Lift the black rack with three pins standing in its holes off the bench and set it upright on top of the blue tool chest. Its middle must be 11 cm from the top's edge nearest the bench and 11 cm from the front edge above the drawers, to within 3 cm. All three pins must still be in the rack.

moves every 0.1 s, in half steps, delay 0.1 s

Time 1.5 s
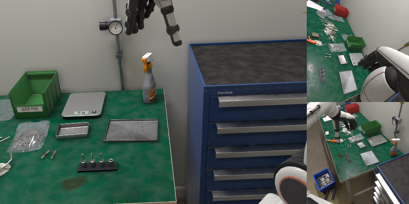C529 R497568460500600500428500570136t521485675i530648677m506649678r482650673l460647646e585534362

hold
R498506500t500504501i500495501m500495500r500495500l500497502
R492516502
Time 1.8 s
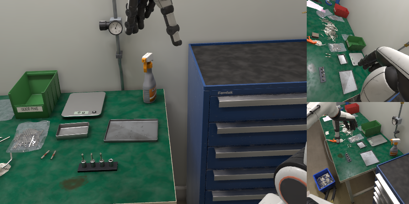C529 R497569460500600501428500570136t521485675i530648677m506649678r482650673l460647646e585534362

R482534503500502500500t500504501i500495501m500495500r500495500l500497502
R472554504500506500500t500503501m501500500r500495500l500498501
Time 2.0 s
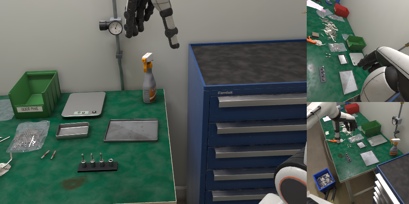C529 R495571460500600500428500570134t521488676i530643678m506645678r482645673l460644647e585534362

R460572506500512500500t500507502i500497501m500499500r500494500l500495503
R451582507502518502500t500503500i500498500m500497500r500498500l500498501
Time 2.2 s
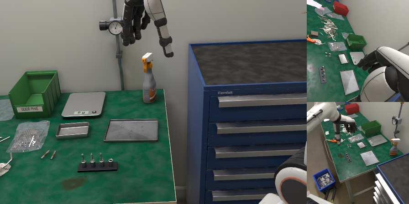C529 R492578461501600500430500572132t521490677i530642678m506644678r482642673l460642649e585534363

R447586509502524502500t500502500i500497500m500495500r500495500l500496502
R445588509502530502500t500500499i500497499m500495500l500498501
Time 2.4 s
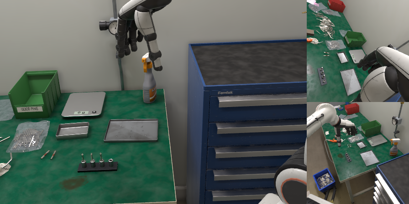C529 R486587462500600500436500577126t522494678i530640679m506642678r482640673l460640650e584534366

R443586509504534502500t500502499i500497499m500495500r500495500
R443586507504536502500t500504500i500496500m500495500r500496500l500496502
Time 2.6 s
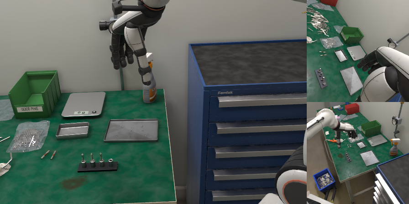C529 R480597463500600500446500584123t522494677i530638678m506639678r482636673l460638651e582533369

R441588506504538502500t500508500i500495500m500495500r500495500
R441586508504536502500t500505500i500494500m500495500r500495500l501496502
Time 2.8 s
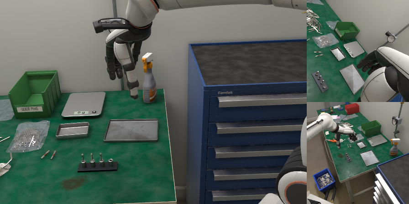C529 R473607464500600501459499591118t522496677i530635678m506636678r482634673l460636652e577533373

R443586509504536502500t500504500m500495500r500495500l501497501
R445586509504534502500t500503500i500495500m500495500r500496500l501496502
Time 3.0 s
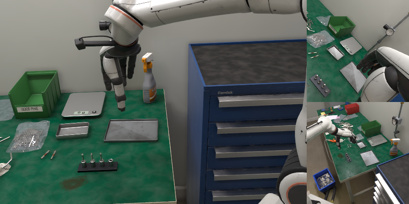C529 R467616465500600502472498596109t522501677i530631678m506633678r482630673l461633653e570533378

R445588509504530502500t500504500i500495500m500495500r500495500l500496501
R449590509504526500500t500504500i500495500m500495500r500496500l499497501
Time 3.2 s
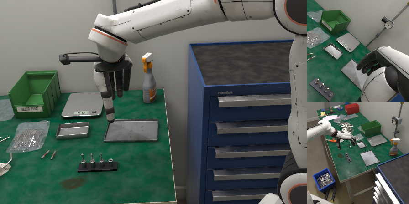C529 R461626466500600503484497599105t522502677i530628678m506629678r482628673l461630654e561534383

R453592507502520500500t500508500i500495500m500495500r500495500l500496501
R456592505502514502500t500504500i500495500m500495500r500496500
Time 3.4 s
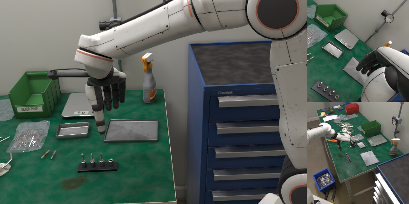C529 R455636467501600504494496600099t522505677i530625678m506626678r482625673l461627655e551537387

R466586504502508502500t500503500i500495500m500495500r500495500l500495500
R476576505t500504500i500495500m500495500r500496500
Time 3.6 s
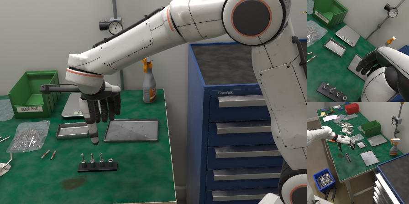C529 R449649467501600504499496600091t522509677i530621678m506622678r482621673l461624655e539542392

R486560503t500503500i500495500m500495500r500495500l500496500
R492538502t500504500i500496500m500495500
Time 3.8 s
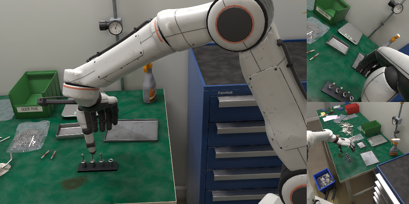C529 R448655468501600504500496600087t522511677i530619678m506620678r482619673l461621655e536543393

R498518500t500504500l500498500
hold
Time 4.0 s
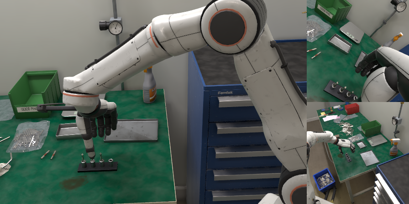C529 R447659468501600504499496600082t522513677i530616678m506617678r483617673l461620655e534545394

Rt499500500i500499500
R502498500t500505500i500497500m500498500
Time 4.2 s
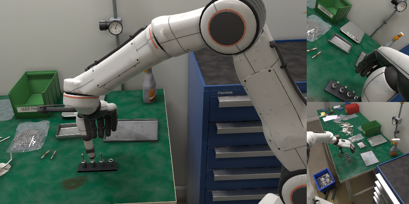C529 R447659468500600504499496600079t522515677i530616678m506616678r483617673l461619655e534545394

Rt500502500i501500500m499500500
Rt500503500i500499500m500499500
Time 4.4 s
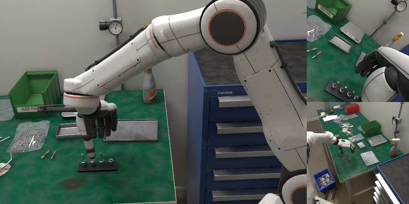C529 R447659468500600504499496600077t521517677i530614678m506615678r483616673l461619655e534545394

Rt500500499i500501500m500501500
R504496500i500501500
R504496500t500499500
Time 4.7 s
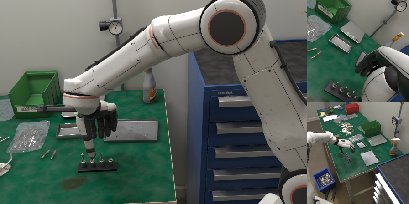C529 R447659468500600504499496600076t522518677i530614678m506615678r483616673l461619655e534545394

hold
hold
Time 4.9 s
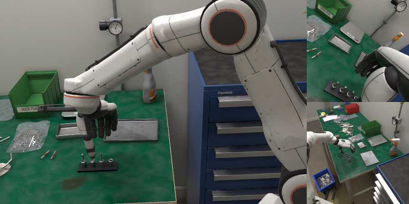C529 R447659468500600504499496600077t521517677i530615678m506616678r483616673l461619655e534545394

R504500498t500503500i500497500m500497500r500497500l500497500
R504502498t500505500i500498500m500499500r500494500l500494500
R504508498t500502500i500498500m500498500r500498500l500498500
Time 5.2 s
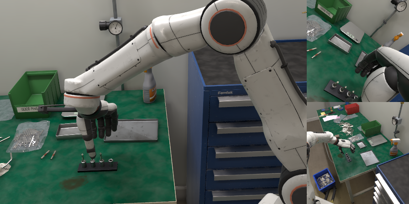C529 R447659468500600504499496600075t522518677i530614678m506614678r483615673l461617655e534545394

R504514498t500505500i500495500m500495500r500495500l500495500
R504520496r500496500
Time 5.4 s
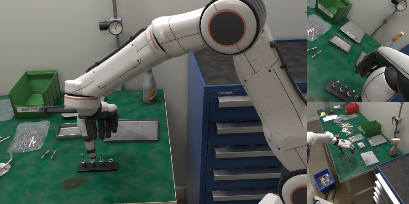C529 R447660468500600504499496600072t522520677i530613678m506614678r483612673l461615655e534545394

R504522496t500504500i500495500m500495500r500495500l500495500
R502528496t500504500i500495500m500495500r500495500l500496500
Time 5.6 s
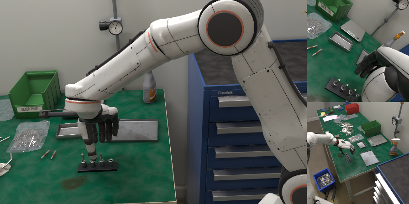C529 R447663467500600504499496600065t522523677i530609678m506609678r483609673l461611655e533546394

R502532496t500504500i500495500m500495500r500495500l500495500
R504534498t500504500i500495500m500495500r500495500l500496500
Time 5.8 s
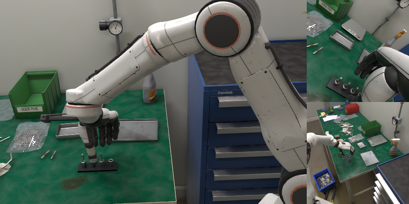C529 R447666467500600504499496600060t522525677i530606678m506606678r483606673l461609655e532546395

R504530498t499504500i500495500m500495500r500495500l500495500
R502524498t499504500i500495500m500495500r500496500l500496500
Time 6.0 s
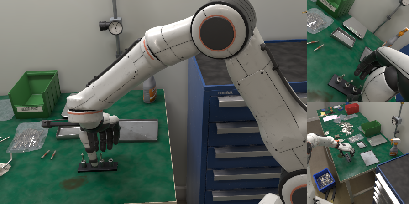C529 R448670467500600504499496600054t522528677i530603678m506603678r483603673l461606655e530548395

R502520500t500504500i500495500m500495500r500495500l500495500
R502516500t500505500i500496500m500495500l500496500
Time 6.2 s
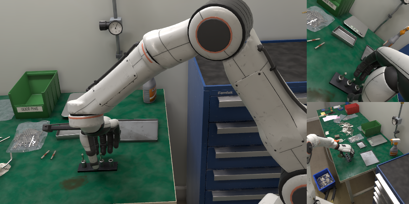C529 R447673467500600504499496600048t521530677i530600678m506600678r483600673l461603655e529548396

R502512500t500505500i500495500m500495500r500495500l500495500
R502508500t500505500i500496500m500496500
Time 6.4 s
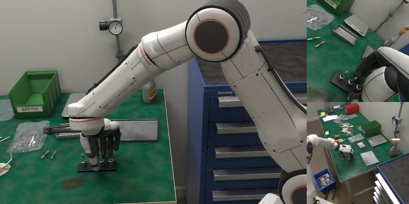C529 R448675467500600504499496600043t521533677i530597678m506597678r483597673l461600655e528549396

R502506500t500505500
Rt500503500
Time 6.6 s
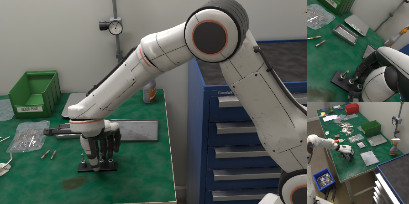C529 R447676467500600504499496600037t521536677i530594678m506594678r483595673l461598655e527550396

Rt500508498i500496499m500497499
Rt500504500i500497500m500497500r500497500l500497500
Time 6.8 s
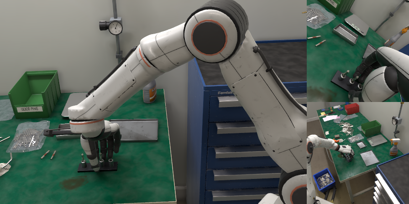C529 R447676467500600504499496600034t522538677i530594678m506594678r483594673l461597655e527550397

Rt500504500i500496500m500495500r500495500l500495500
Ri500497501l500495500
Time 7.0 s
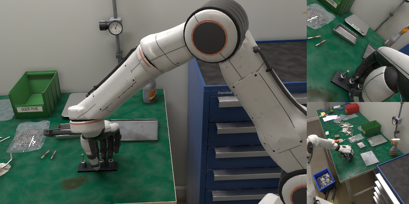C529 R447676467500600504499496600027t522542676i530591678m506591678r483593673l461596655e527550397

Rt500504500i500496500m500495500r500495500l500495500
Ri500495500m500495500r500495500l500495500
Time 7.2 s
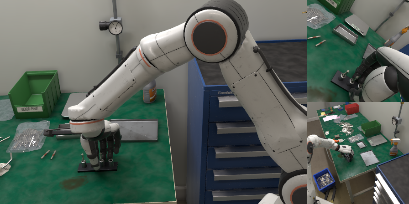C529 R447676467500600504499496600024t522543676i530589678m506589678r483590673l460592655e527550397

Rt500504500i500494500m500495500r500495500l500495500
Rt500504500i500495500m500495500r500495500l501495500
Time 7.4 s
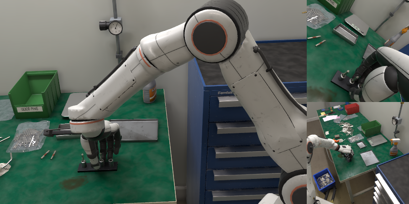C529 R447676467500600504499496600017t522546676i530585678m506584678r483585673l460588655e527550397

Rt500504500i500495500m500495500r500495500l501495500
Rt499504500i500494500m499500500r500495500l500495500
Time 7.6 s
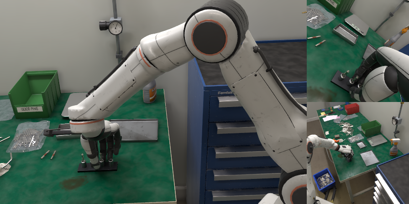C529 R447676467500600504499496600013t522548676i530582678m506583678r483584673l461586655e527550397

Rt499504500i500495500r500495500l500495500
Rt500504500i500494500m500502500r500499500l500495500
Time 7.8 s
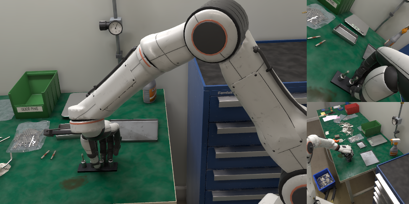C529 R447676467500600504499496600009t521551676i530579679m506582678r483581673l461583655e527550397

Rt501500500i500498499m500499500r500499500l500495500
Rt501507498i500495498m500497499r500498499
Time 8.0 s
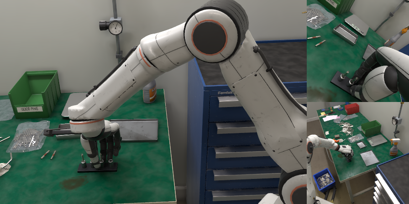C529 R447676467500600504499496600008t522552677i530578679m506584678r483580673l461579655e527550397

Rt501514495i499491496m500495498r500497499
Rt501519494i499489496m501495498r500497499
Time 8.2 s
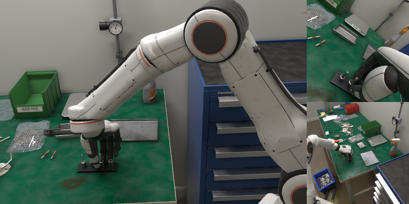C529 R447676467500600504499496600005t522553676i530577678m505581678r482579673l461577655e527550397

R502492500t500516494i499489496r500497499
R502484500t500516495i499489496m500496499
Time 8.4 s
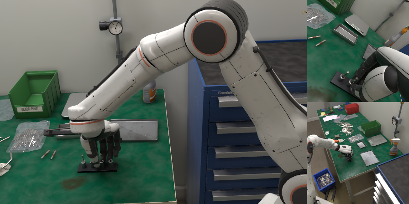C529 R448676467500600504499496600001t523555676i530576678m506580677r482579673l461577655e527550397

R502470500i499488496r500496499l500499500
R502458500
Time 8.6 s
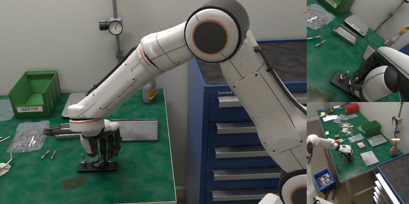C529 R448675467500600504499496600001t523555676i529576678m506579677r482579673l461577655e527549396

R502446500t501518494m500496498l500498500
R502440500
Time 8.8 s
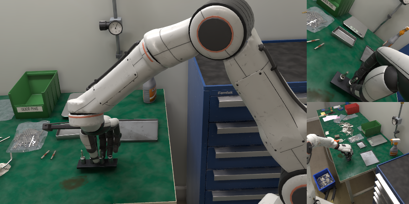C529 R448670467500600505499495600001t523555676i529576678m505579677r482578673l460576655e529548396

R500446500
R502458500
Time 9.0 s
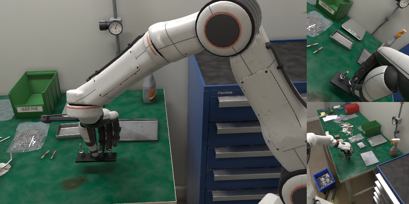C529 R448664467500600505499495600001t523555676i529576678m505579677r482578673l460575655e532546394

R502470500
R502478500
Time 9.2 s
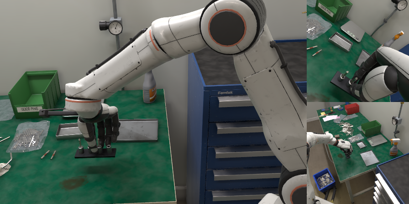C529 R448660467500600505499495600000t523556676i529576678m505579677r482578673l460575655e534545393

hold
hold
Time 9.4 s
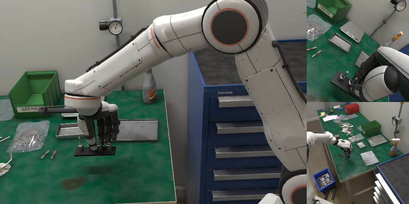C529 R448659467500600504499496600000t523556676i529576678m505579677r482578673l460575655e534544393

hold
R510488505
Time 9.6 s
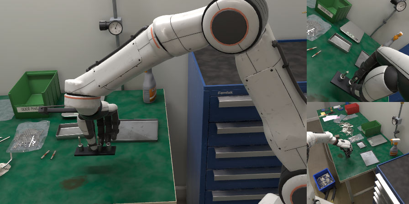C529 R447659467500600504499496600001t523556676i529576678m505579677r482578673l460575655e534544393

R521480509
R535466518
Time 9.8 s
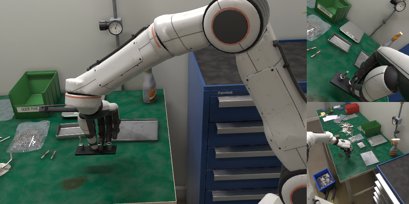C529 R449658468500600505499495600000t523556676i529576678m505579677r482578673l460575655e535544393

R547456525
R558440532
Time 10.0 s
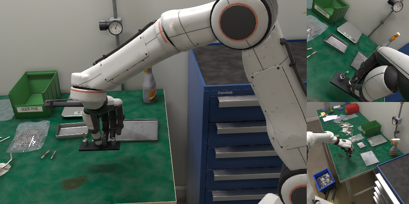C529 R453654470500600505499495600000t523556676i529576678m505579677r482578673l460575655e538543393

R568432534
R574426539
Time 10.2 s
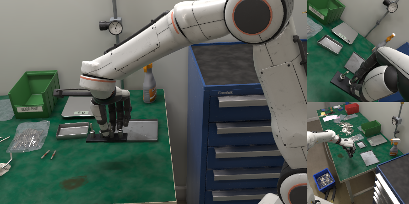C529 R459648473500600505499495600000t523556676i529576678m505579677r482578673l460575655e544540392

R574428539
R576428543
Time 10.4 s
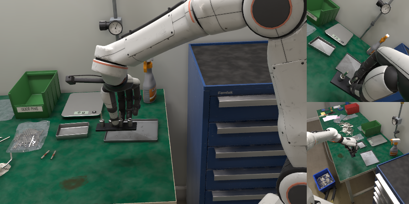C529 R467640477500600505499495600000t523556676i529576678m505579677r482578673l460575655e551537390

R577430543
R579434543
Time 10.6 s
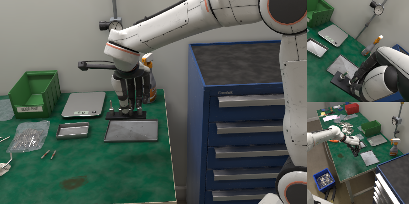C529 R475633482500600504499496600000t523556676i529576678m505579677r482578673l460575655e557535388

R579436543500502500500
R581442543
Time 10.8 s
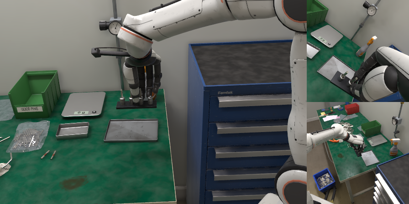C529 R484626487499600504499496600000t523556676i529576678m505579677r482578673l460575655e563534385

R583444545
R585448545
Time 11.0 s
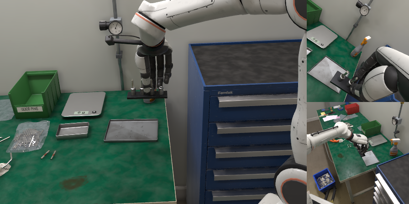C529 R493620492499600504500496600000t523556676i529576678m505579677r482578673l460575655e567533383

R587452547
R589458548
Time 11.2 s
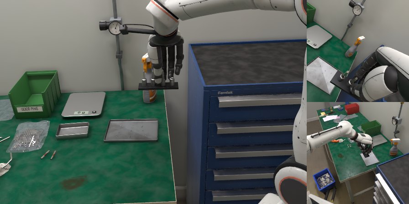C529 R503615497499600504500496600000t523556676i529576678m505579677r482578673l460575655e570533381

R589464548
R591470550
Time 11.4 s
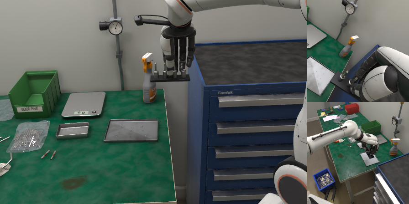C529 R513611502499600504499496600000t523556676i529576678m505579677r482578673l460575655e572533380

R595474552
R595482550
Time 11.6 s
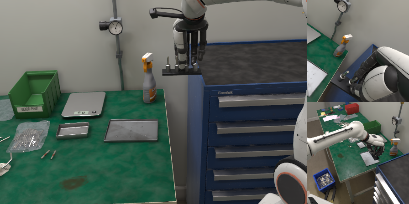C529 R523608508499600504499496600000t523556676i529576678m505579677r482578673l460575655e573533379

R595488550
R593498550
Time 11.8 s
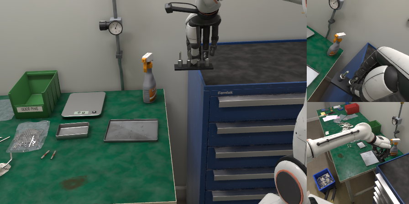C529 R533607513499600504499496600000t523556676i529576678m505579677r482578673l460575655e573533380

R593506552
R591516550
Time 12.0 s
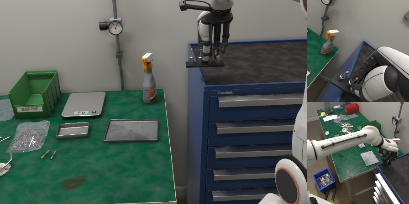C529 R544608519499600504499496600000t523556676i529576678m505579677r482578673l460575655e573533383

R587526545
R574534539
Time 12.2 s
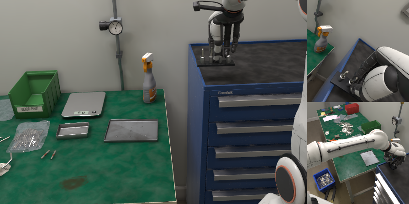C529 R554610525499600504499496600000t523556676i529576678m505579677r482578673l460575655e573533386

R556540530
R535536518
